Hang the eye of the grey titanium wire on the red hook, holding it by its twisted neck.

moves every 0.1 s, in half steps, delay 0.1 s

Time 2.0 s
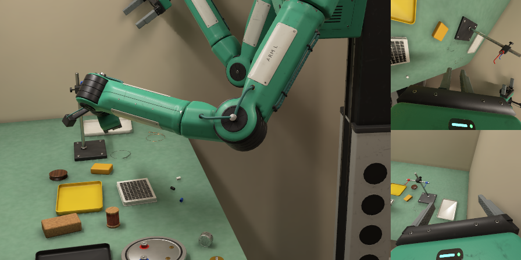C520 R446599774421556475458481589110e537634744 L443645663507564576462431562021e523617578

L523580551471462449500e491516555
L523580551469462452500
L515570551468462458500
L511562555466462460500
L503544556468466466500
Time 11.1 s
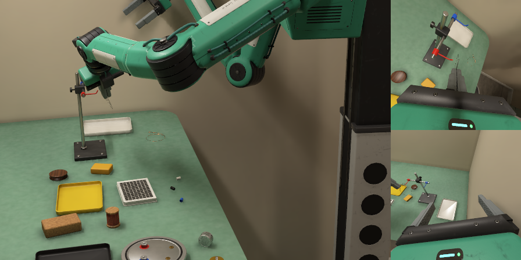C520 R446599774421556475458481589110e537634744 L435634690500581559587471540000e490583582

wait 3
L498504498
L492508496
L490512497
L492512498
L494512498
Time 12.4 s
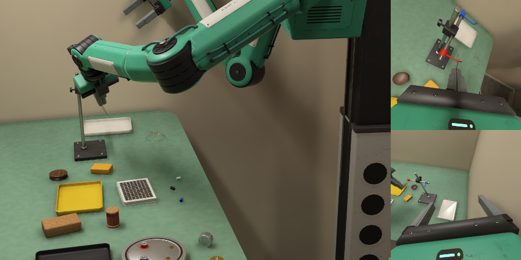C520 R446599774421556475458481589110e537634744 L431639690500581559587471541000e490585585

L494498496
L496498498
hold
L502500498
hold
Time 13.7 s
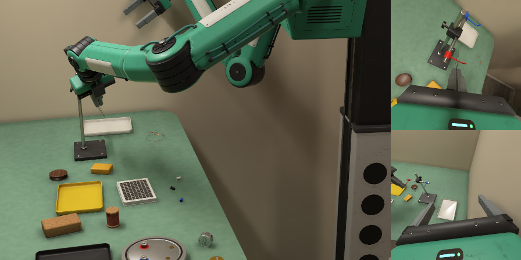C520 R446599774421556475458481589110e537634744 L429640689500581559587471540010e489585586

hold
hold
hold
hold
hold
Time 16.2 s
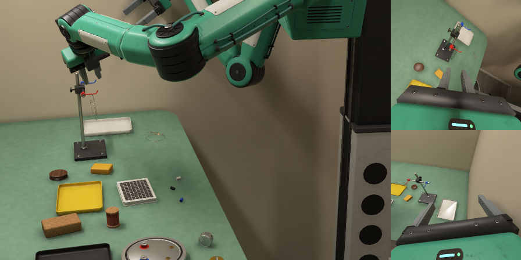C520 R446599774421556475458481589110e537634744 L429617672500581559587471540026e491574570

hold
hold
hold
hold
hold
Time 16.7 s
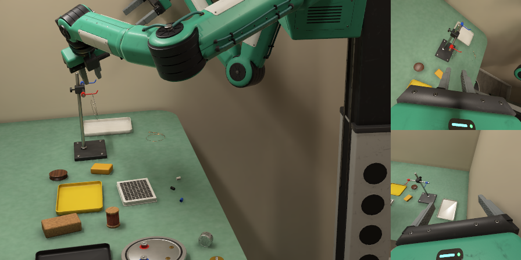C520 R446599774421556475458481589110e537634744 L429617672500581559587471540026e491574570

hold
hold
hold
hold
hold
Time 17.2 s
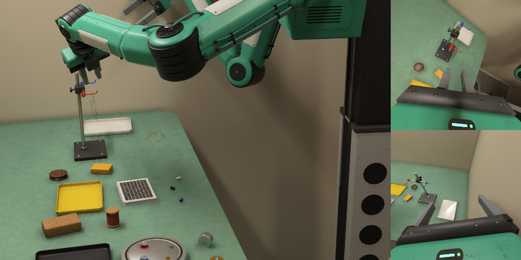C520 R446599774421556475458481589110e537634744 L429617672500581559587471540026e491574570

done
